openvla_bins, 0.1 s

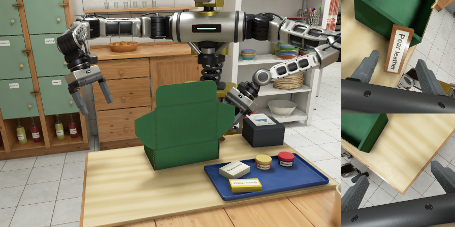R -236 -27 953, 38 91 15, -46 33 -83, 110. L 197 27 1100, -64 75 12, -50 -54 68, 66. Base. Camera 1302, -3 -93 -36

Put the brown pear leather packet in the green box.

128 128 128 128 128 128 255 123 134 129 128 128 128 153 128 128 128
